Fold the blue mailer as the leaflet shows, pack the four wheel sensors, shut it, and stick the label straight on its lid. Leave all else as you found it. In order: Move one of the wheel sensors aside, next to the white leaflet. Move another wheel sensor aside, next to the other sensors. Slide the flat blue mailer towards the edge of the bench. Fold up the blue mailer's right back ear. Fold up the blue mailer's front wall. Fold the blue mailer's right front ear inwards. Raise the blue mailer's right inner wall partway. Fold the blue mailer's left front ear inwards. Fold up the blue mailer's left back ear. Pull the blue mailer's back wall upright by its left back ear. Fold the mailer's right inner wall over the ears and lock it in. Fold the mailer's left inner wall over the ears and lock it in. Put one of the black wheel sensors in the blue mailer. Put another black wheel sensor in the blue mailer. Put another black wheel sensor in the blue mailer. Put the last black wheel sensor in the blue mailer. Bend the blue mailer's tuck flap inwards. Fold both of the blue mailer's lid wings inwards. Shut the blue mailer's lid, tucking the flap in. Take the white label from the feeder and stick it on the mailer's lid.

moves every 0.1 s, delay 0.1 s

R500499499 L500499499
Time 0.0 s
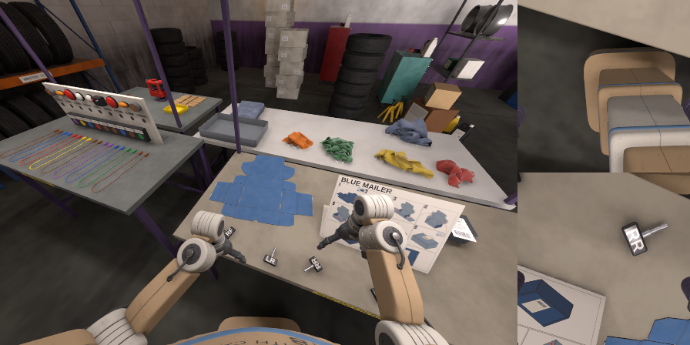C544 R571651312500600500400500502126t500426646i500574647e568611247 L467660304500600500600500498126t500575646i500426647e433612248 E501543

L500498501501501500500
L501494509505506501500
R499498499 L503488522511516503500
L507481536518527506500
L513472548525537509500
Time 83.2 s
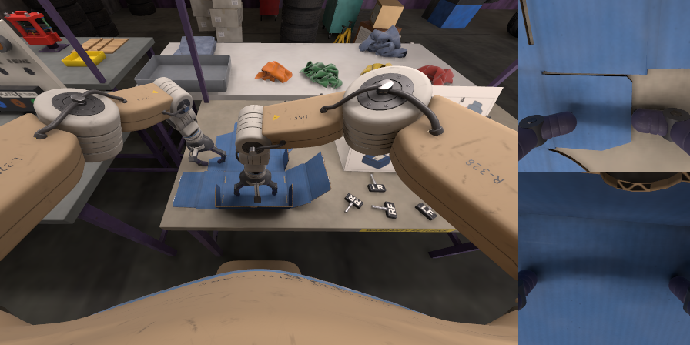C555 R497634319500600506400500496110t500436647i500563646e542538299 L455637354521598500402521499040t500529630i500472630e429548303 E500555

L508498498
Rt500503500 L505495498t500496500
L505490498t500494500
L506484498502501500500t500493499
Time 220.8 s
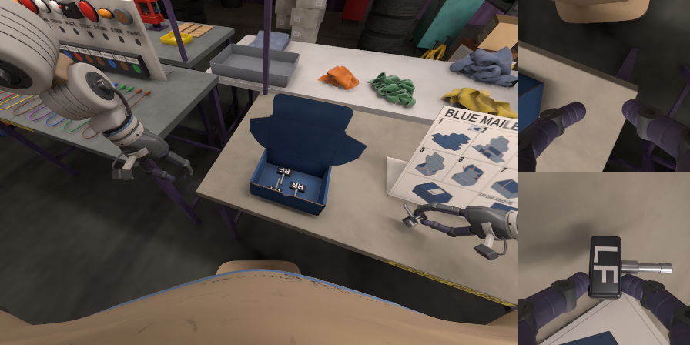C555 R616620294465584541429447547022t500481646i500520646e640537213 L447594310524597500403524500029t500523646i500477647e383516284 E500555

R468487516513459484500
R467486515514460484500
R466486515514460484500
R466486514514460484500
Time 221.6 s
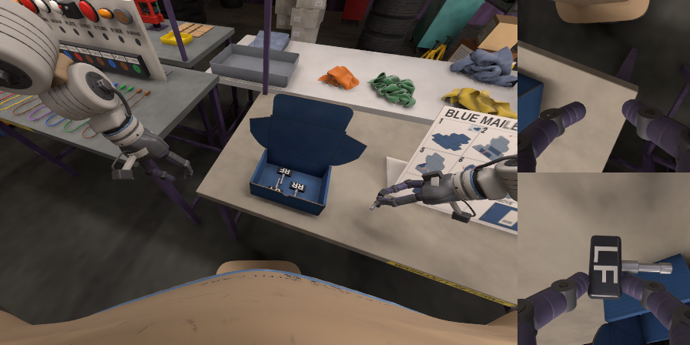C555 R588610307463587532428495431022t500481646i500520646e642537237 L447594309524597500403524500029t500523646i500477647e384516284 E500555

R461488512514461481500e488495554
R461489513513461480500e482492558
R461491513512461479500
R459492513512461477500
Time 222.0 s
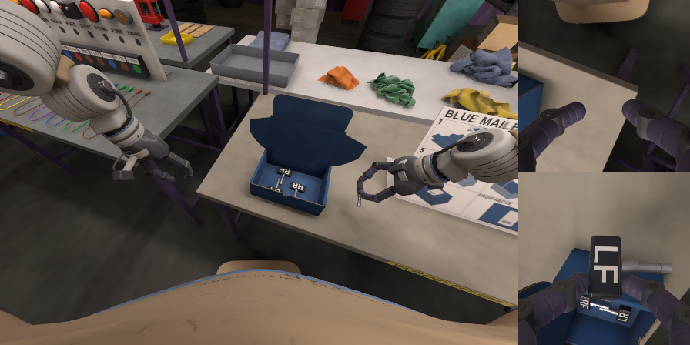C555 R572606312471591530481525405022t500481646i500520646e638536258 L447594309524597500403524500029t500523646i500477647e384516284 E500555

R458494514511462477500e452479565
R459497515509463476500e441465560
R461500516508464474500e429459553
R462504517507464473500e421465543
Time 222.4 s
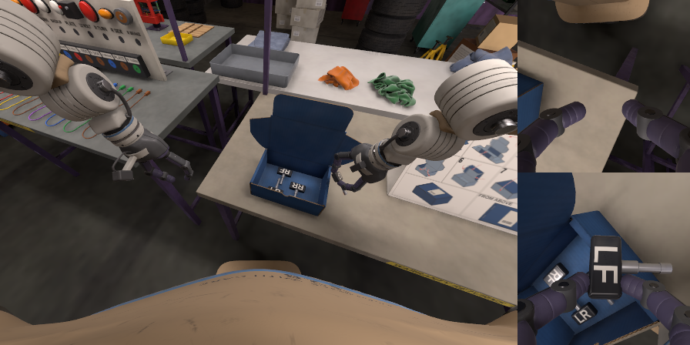C555 R556605319486594532544534417022t500481646i500520646e618527285 L447594309524597500403524500029t500523646i500477647e384516283 E500555

R462509519505463471500e413474535
R465514521503465471500e412487524
R468520522502468472500e417502516
R481528513501480483500
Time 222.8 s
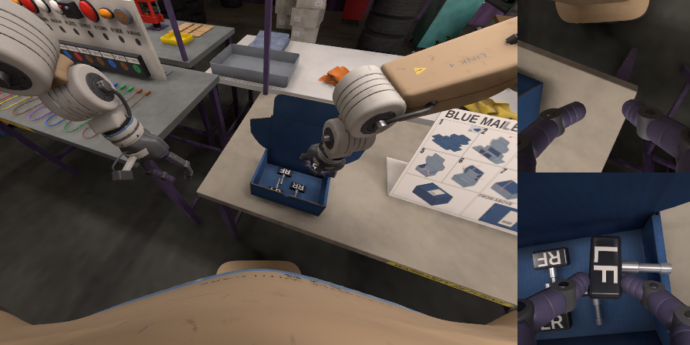C556 R541610328509593536589509455022t500481646i500520646e583515300 L447594309524597500403524500029t500523646i500477647e384516283 E500555

R493536504501492494500
R500541499
R501539497
R500530497
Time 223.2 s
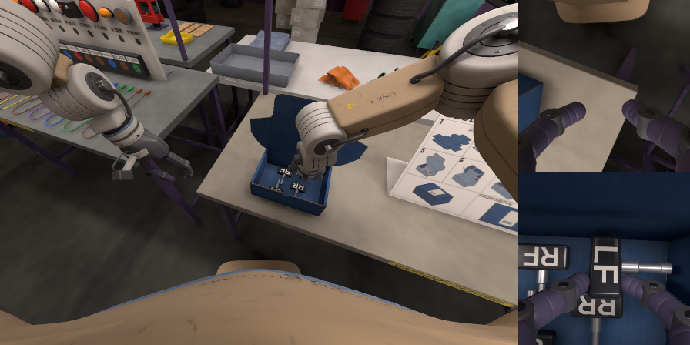C556 R538625331514591538594500466022t500481646i500520646e569525303 L448594309524597500403524500029t500523646i500477647e384516283 E500555

R500520498t500510497i500485495
R501509498500500500500t500503499i500495499
Rt500499500i500501500
Rt500497500i500503500
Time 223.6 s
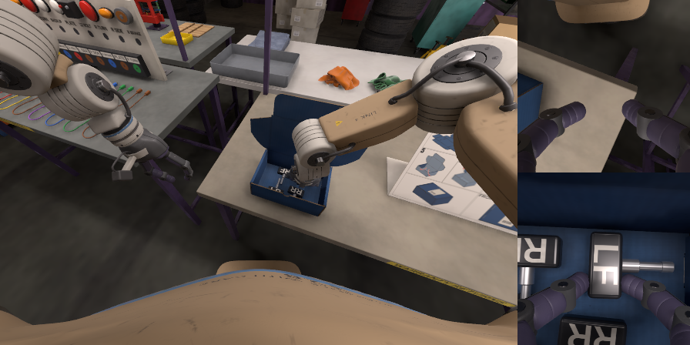C555 R538633331514591538594499466024t500480646i500521647e567532304 L447594309524597500403524500029t500523646i500477647e384516283 E500555

R501499499t500495500i500505500
Rt500493500i500506500
Rt500495500i500503500
Rt500498500
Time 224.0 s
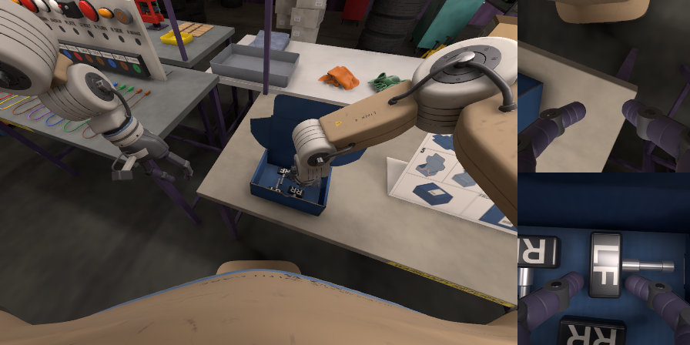C556 R538633331514591538594500466036t500474646i500526647e567533304 L447594309524597500403524500029t500523646i500477647e384516283 E500555

Ri500499500
hold
R501495499
R501475499
R501454499
R503447497500503501500
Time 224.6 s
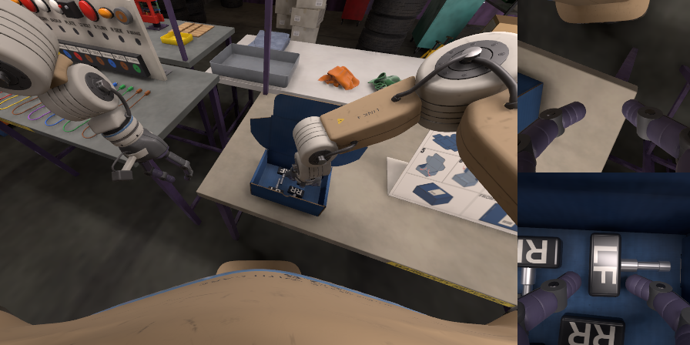C556 R538629331514591538594500466036t500473646i500526647e568529304 L447594309524597500403524500029t500523646i500477647e384516283 E500555

R507449494499508504500e513458490
R518462486498522509500e523467490
R528475478496536514500e536481491
R532483475495544516500e539484489
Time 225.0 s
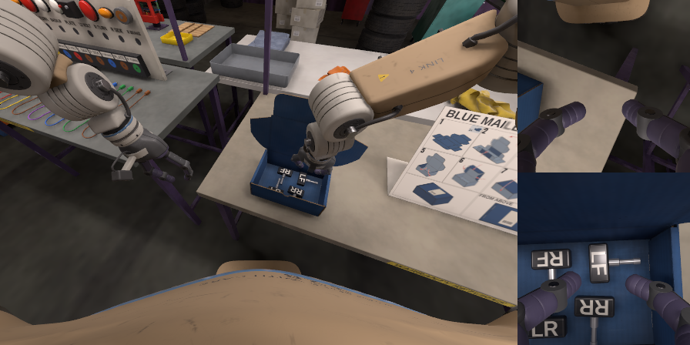C555 R541609328513593536588505453036t500473646i500526647e575514300 L447594309524597500403524500029t500523646i500477647e384516283 E500555

R531486475495546516500e537485486
R527488477495546514500
R524490478495546512500
R522491480495546511500
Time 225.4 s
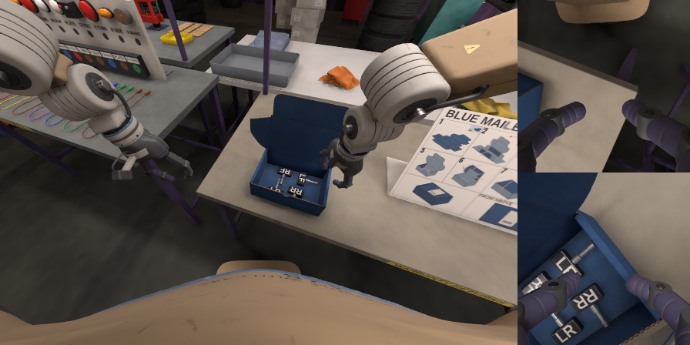C555 R553604318510597522539516409036t500473646i500526647e591508295 L447594309524597500403524500029t500523646i500477647e384516283 E500555

R521492481496547510500
R519494482496547510500e528502486
R517495484496546510500e526504485
R515496486497546509500e527504484
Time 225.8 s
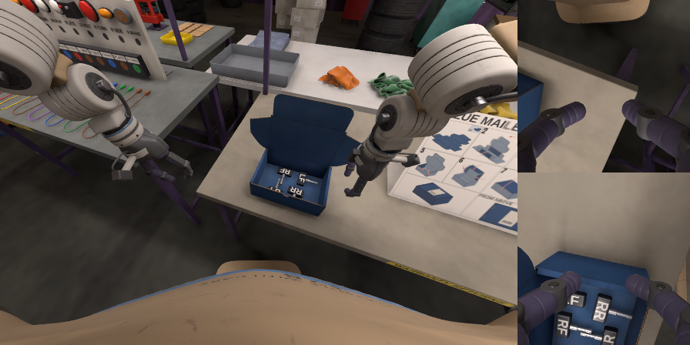C555 R562601310505599511470512405036t500473646i500526647e605509289 L447594309524597500403524500029t500523646i500477647e384516283 E500555

R515497487497547509500
R514497488496546510500
R514497490496547511500
R513498493496546511500
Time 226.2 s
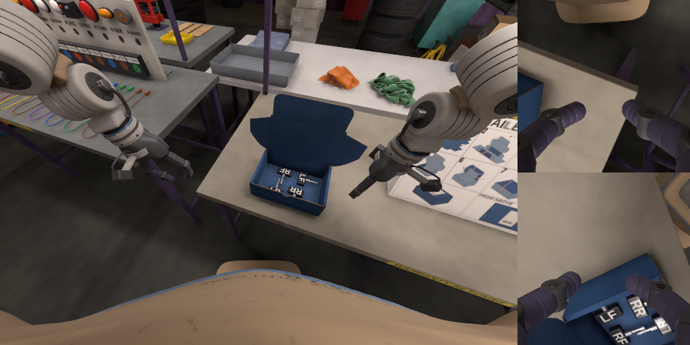C555 R568600305496600506416499445036t500473646i500526647e617511281 L447594309524597500403524500029t500523646i500477647e384516283 E500555

R512498495496546511500
R512497497495545512500e525513473
R512497499495541512500e522512473
R508497500497526508500
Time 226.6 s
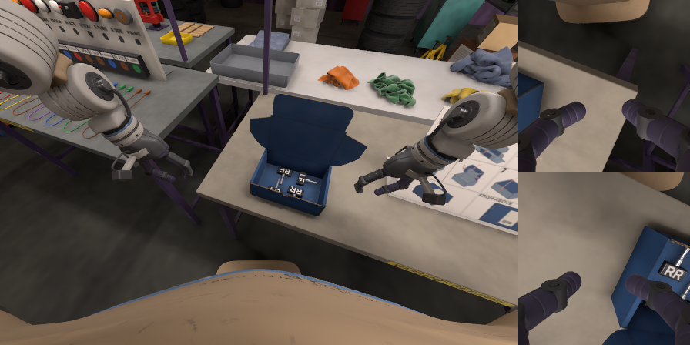C555 R573599303482598506402482510036t500473646i500526647e629518270 L447594309524597500403524500029t500523646i500477647e384516283 E500555

hold
R499499499500501500500
hold
R496499500t500506500i500495500
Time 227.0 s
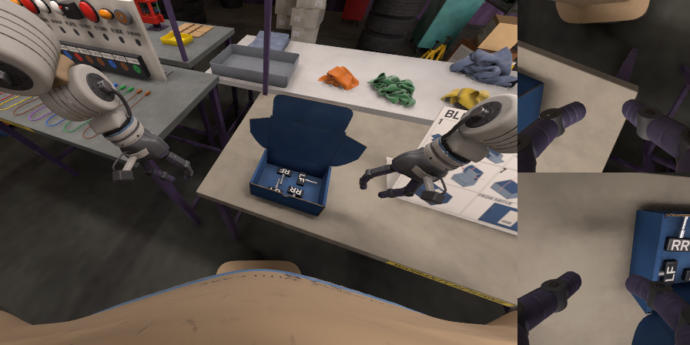C555 R575599303477597508409476533036t500473646i500526647e632520265 L447594309524597500403524500029t500523646i500477647e384516284 E500555

R478504505499500498500
R457510510498500496500i500495500
R446513513498500495500t500504499i500494499
R444513513499500495500t500501500i500499500e442493551
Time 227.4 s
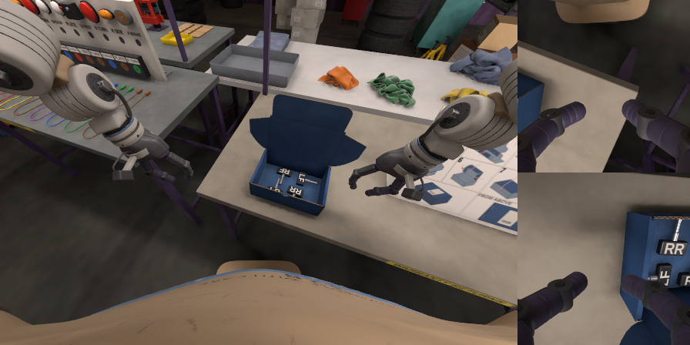C555 R566602306480598507408479533026t500479646i500521647e624518276 L447594309524597500403524500029t500523646i500477647e383516284 E500555

R444513512499500495500e438496545
R445513512499500496500t500499500e438501537
R446513512499500496500
R450515511499500496500
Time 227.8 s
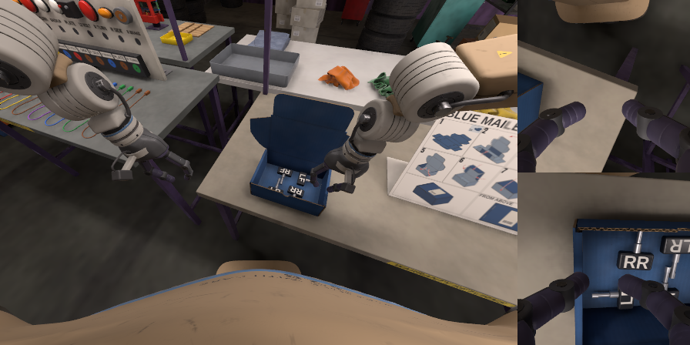C556 R543607311488599504407487534023t500480646i500520646e599516295 L447594309524597500403524500029t500523646i500477647e384516283 E500555

R469524506
R489535502
R501540500
R503540499
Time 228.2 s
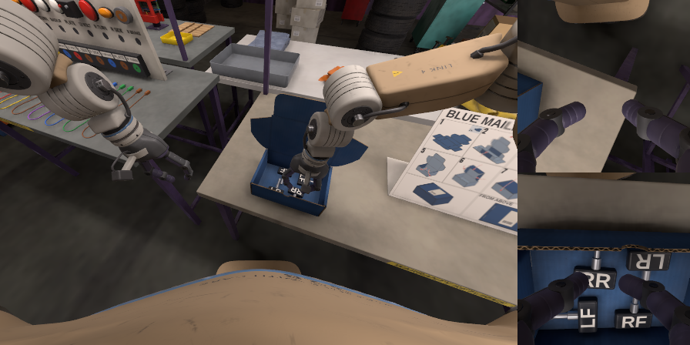C556 R529618314492600502406492534024t500479646i500520646e582523302 L448594309524597500403524500029t500523646i500477647e385516283 E500555

R502530499501500500500e494518503
R501519500e495512503
R501508500e499508501
Re501504500
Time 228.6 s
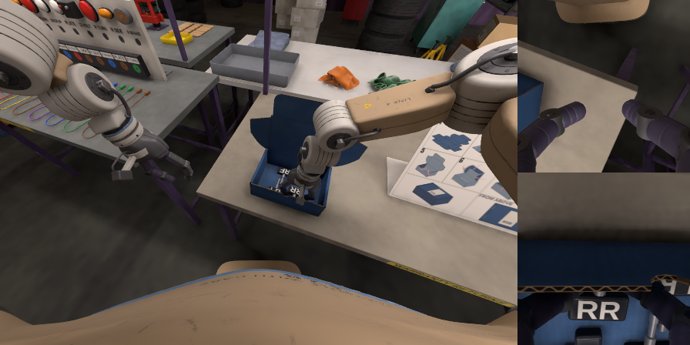C556 R529632315492600503406492534024t500479646i500520646e579532303 L447594309524597500403524500029t500523646i500477647e384516283 E500555

R503499503
R504499507
R504498510
R504498510
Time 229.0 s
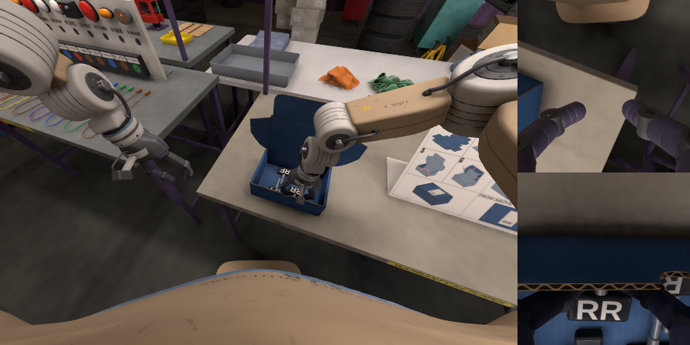C555 R530633316492600503406491534024t500479646i500520646e580533303 L447594309524597500403524500029t500523646i500477647e384516283 E500555

R503499505
R502497501
R500489497
R499478494
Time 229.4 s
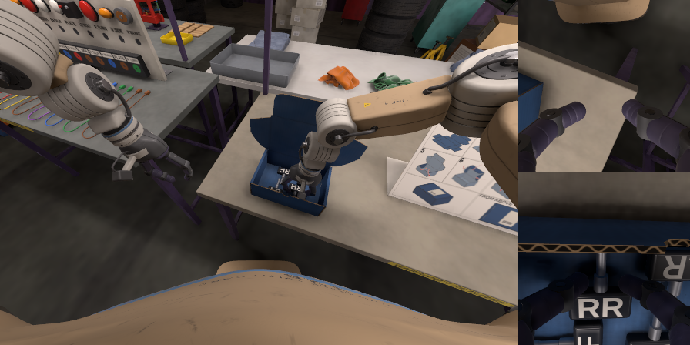C556 R531633319492600503406491534024t500479646i500520646e580533303 L447594309524597500403524500029t500523646i500477647e384516283 E500555

R499463494
R502452496e507466494
R511452493500500502500
R522459487501500503500
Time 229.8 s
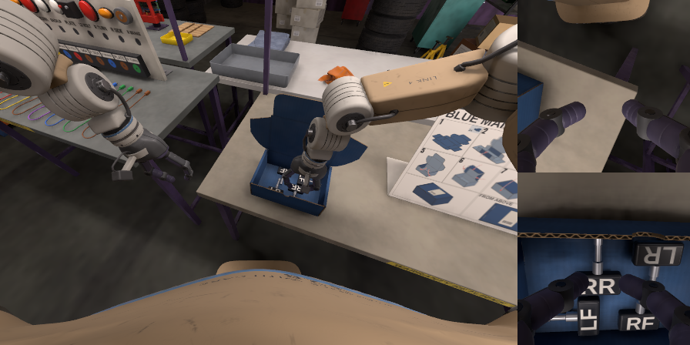C556 R531618318492600504406491534024t500479646i500520646e583523302 L447594309524597500403524500029t500523646i500477647e384516283 E500555

R537468480501500505500
R549473475502500507500
R555477472502500508500
R550480473502500507500e565499451
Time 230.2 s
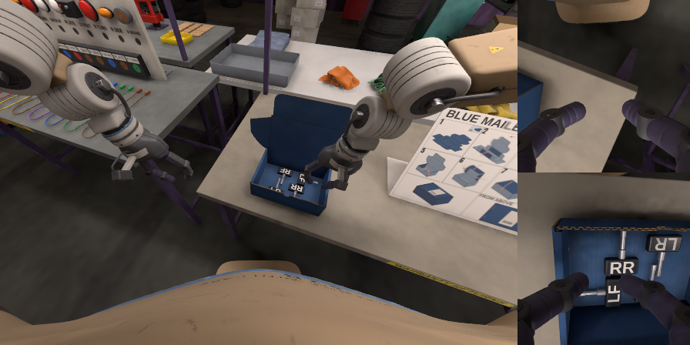C556 R545604311484599506407483534024t500479646i500520647e604515292 L447594309525597500403525500029t500523646i500477647e384516283 E500555

R532487482501500505500
hold
R500499499
hold
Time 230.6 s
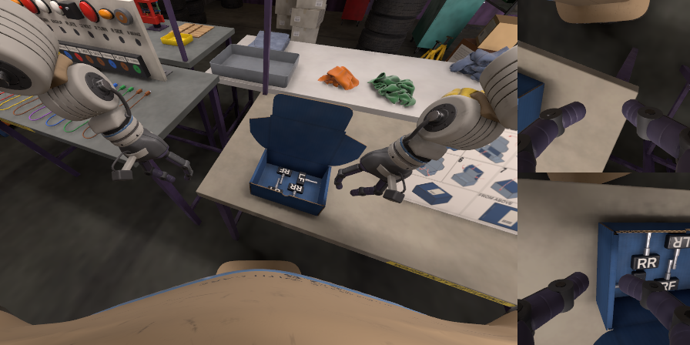C555 R558599304476597509409475533024t500479646i500520647e622516278 L447594309524597500403524500029t500523646i500477647e383516284 E500555

B500500499
B497502491
B493507476
B489511459
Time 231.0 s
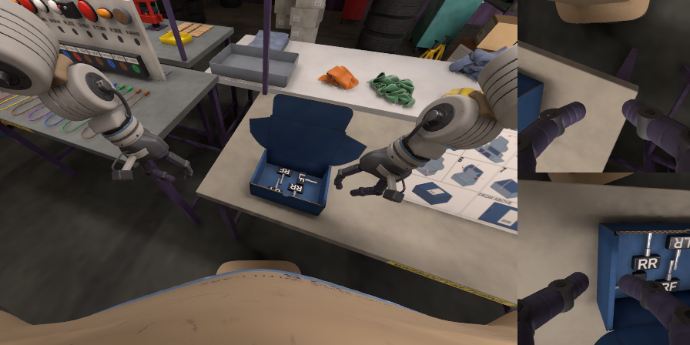C556 R558599304477597508409475533024t500479646i500520647e622515278 L447594309524597500403524500029t500523646i500477647e384516283 E500555

B485515445
B483518437
B482519433
B482518434
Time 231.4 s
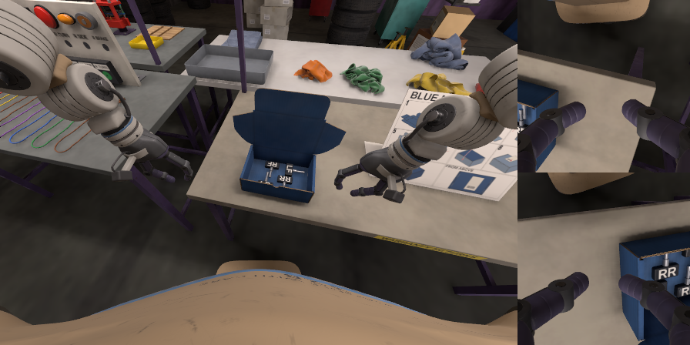C555 R558599304477597508409475533024t500479646i500520647e621515278 L447594309524597500403524500029t500523646i500477647e383516283 E500555

B484515442
B487513452
B492508469
B496504486
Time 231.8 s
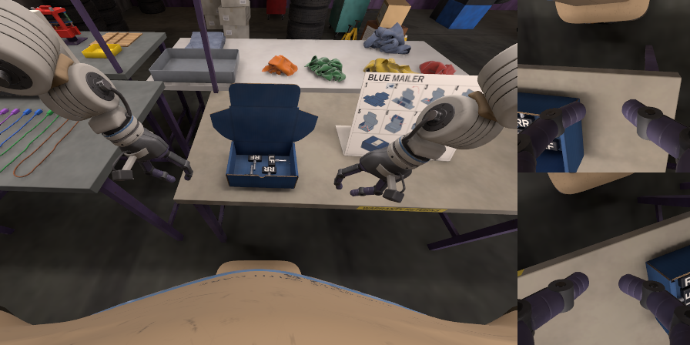C555 R558599304477597508409475533024t500479646i500520647e622516279 L447594309524597500403524500029t500523646i500477647e384516284 E500555

hold
hold
hold
hold
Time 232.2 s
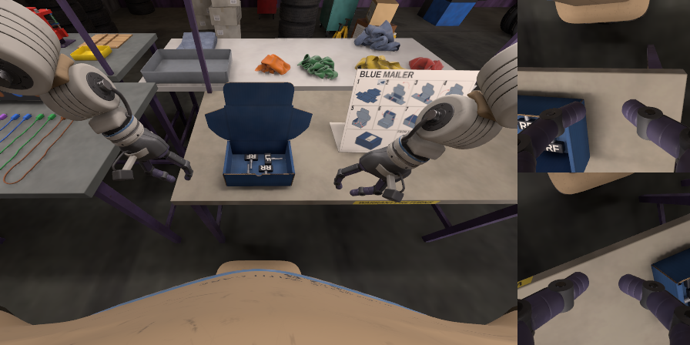C555 R558599304477597508409475533024t500479646i500520646e622516278 L447594309524597500403524500029t500523646i500477647e384516283 E500555

R495492513507487509500t500498500i500502500 L501490519507516500500
R490485529513474518500 L502483541514532499500
R489482538518470521500 L502480552517539499500
R488480541521470521500 L499482554517539500500
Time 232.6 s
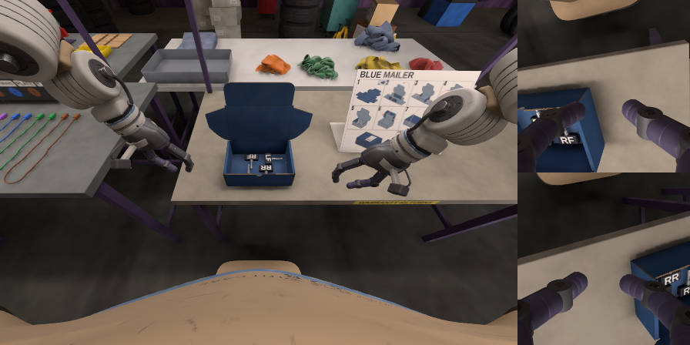C555 R555596310463592511409462514027t500478646i500521647e627519275 L448590318525597504406524524029t500523646i500477647e386514285 E500555

R485478542524472520500 L498485555518539500500e521489510
R484478544527474520500 L499488555518539500500
R483478546529476520500 L500492555519539500500
R483478547531478520500e491514516 L504497554519539501500
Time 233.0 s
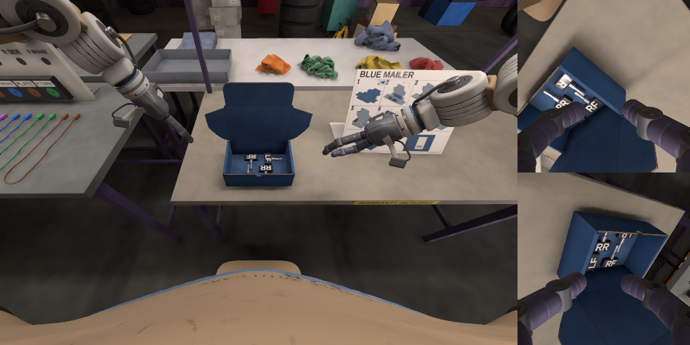C555 R548587328433572516428442462028t500477646i500522647e629526272 L447584341530595511435512575029t500523646i500477647e394510289 E500555

R482477547533481520500 L509504555520540501500
R483478545534484519500 L513508550519536501500
R483479544536487519500 L509506531514523501500
R482480542538489519500 L503501511507509500500
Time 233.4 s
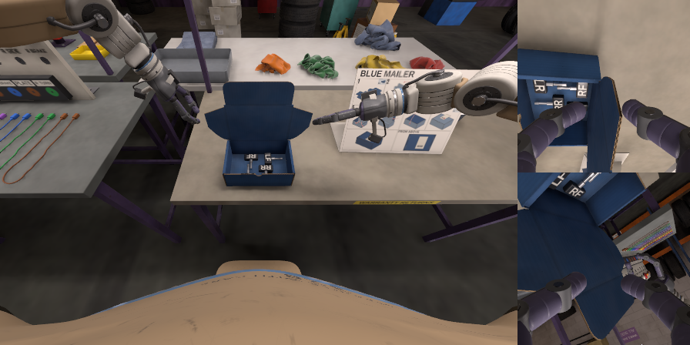C556 R541577348411542520461453421028t500477646i500522647e624533279 L451585364537591516485489598029t500523646i500477647e410513296 E500555

R482481538538492519500
R484484532535496518500
R490491519522499512500
R495497505508500505500
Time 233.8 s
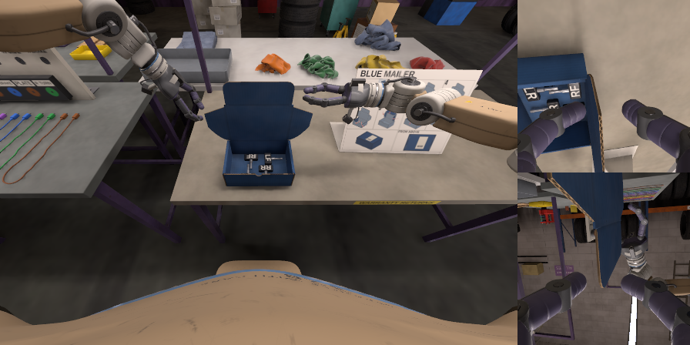C556 R534569365402506520480495402028t500477646i500522647e611548290 L452586367539590518493483598029t500523646i500477647e411514297 E500555

hold
hold
R499498498
hold
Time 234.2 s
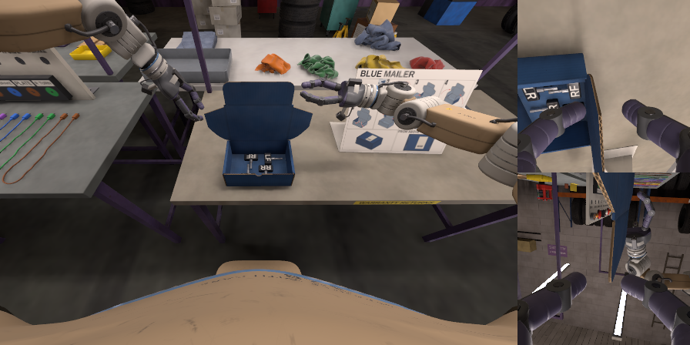C556 R533568367402500520480501402028t500477646i500522647e608551291 L452586367539590518493483598029t500523646i500477647e411514297 E500555

R499498498 L500500498
L500500498
hold
hold
R488498498 L504512497
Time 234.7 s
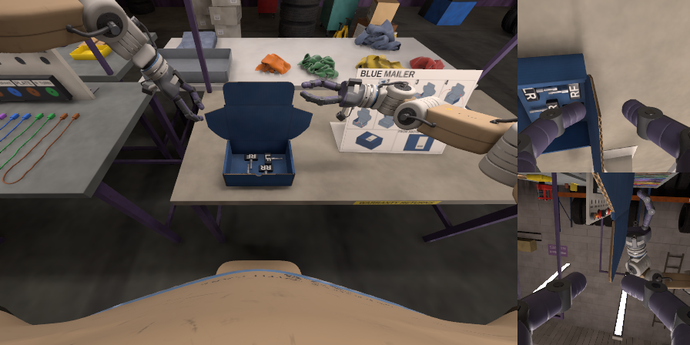C556 R533568367402500520480501402028t500477646i500522647e608551291 L452586367539590518493483598029t500523646i500477647e411514297 E500555

R476498498t500505500i500495500 L509524497t500495500i500505500
R473499498 L511526498
R477498498t500505500i500495500 L509522498t500495500i500505500
R487498498t500505500i500495500 L506513498500500500500t500495500i500505500
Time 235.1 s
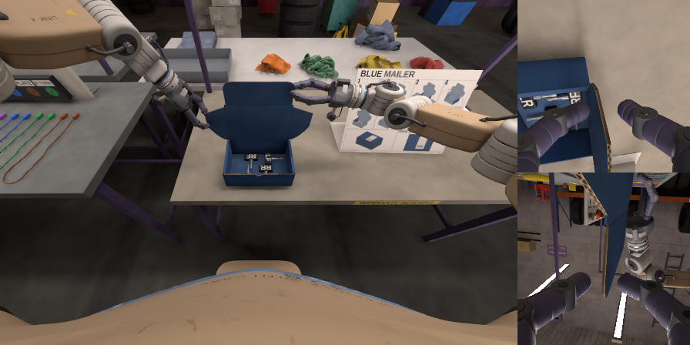C556 R525568367402500520480500402020t500482646i500518647e606552292 L456595367539590518493483598021t500519646i500481647e412519299 E500555

Rt500505500i500495500 Lt500495500i500505500
Rt500505500i500495500 Lt500495500i500505500
Rt500505500i500495500 Lt500495500i500506500
Rt500505500i500495500 Lt500495500i500506500
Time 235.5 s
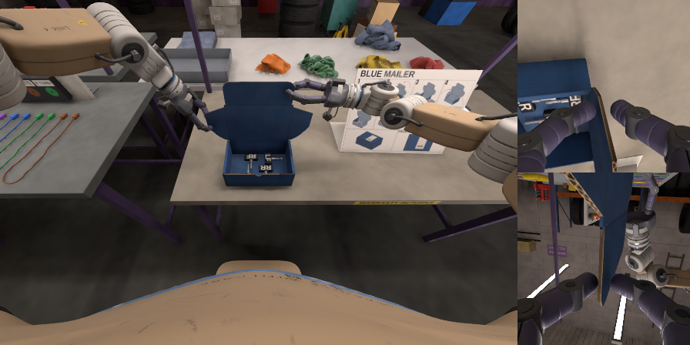C556 R523568367402500520480500402008t500488646i500513647e605551293 L457598367539591518493484598010t500513646i500487647e413521299 E500555

Rt500505500i500495500 Lt500495500i500506500
Rt500505500i500495500 Lt500495500i500506500
R499498497503500500500t500501499i500498499 Lt500499500i500502499
R499499494516499499500t500509495i500485493 Lt500491495i500515492
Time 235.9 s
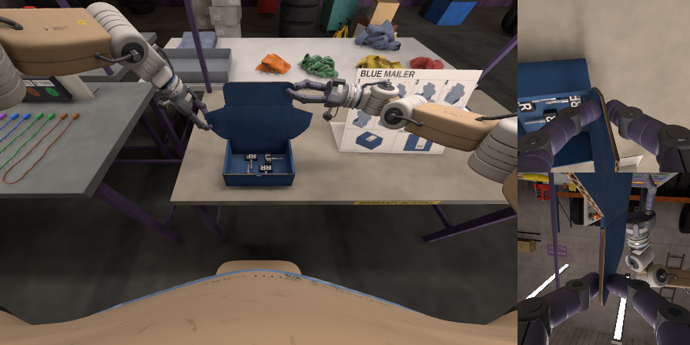C556 R523568367402500520480501402001t500492647i500509647e605551293 L457598367539590518493484598001t500508647i500491648e413521299 E500555

R499500491530498497500t500518490i500473484 Lt500482490i500528483
R500501489538499496500t500524486i500466477 Lt500476485i500535476
R500503488539499496500t500524486 Li500534477
R500505488539500496500
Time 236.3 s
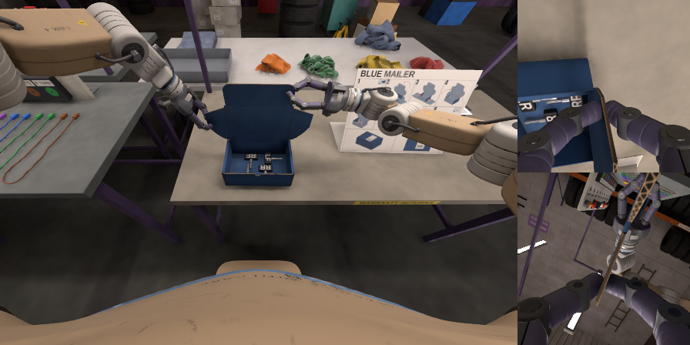C556 R523568364402496517483543411000t500493645i500507646e605553293 L457598367539590518493484598000t500506645i500493646e413521299 E500555

R500507488540500495500
R500509488540501494500
R500512489538502494500
R501514489538503494500e494505501 L499498498
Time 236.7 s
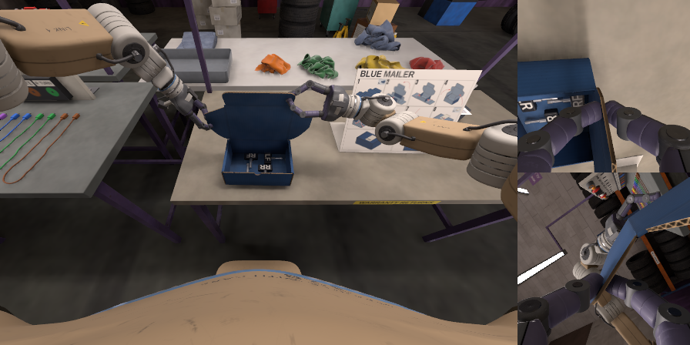C555 R522570359401493514487585449000t500492646i500507646e605554293 L457598367539590518493484598000t500506645i500493646e413521300 E500555

R501515490539504494500
R500516492539505495500
R500517494540506496500
R500517496539506497500
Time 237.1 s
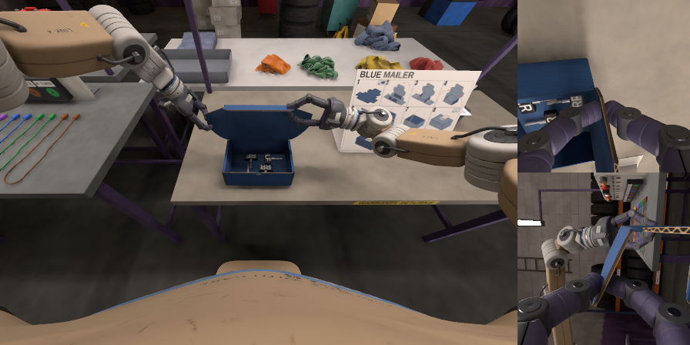C556 R522577356402492515492600504000t500493645i500507646e603556293 L457598367539591518493484598000t500506645i500493646e413521300 E500555

R500516498539507498500
R500516500539507498500
R500515501537507499500
R500510500524505500500
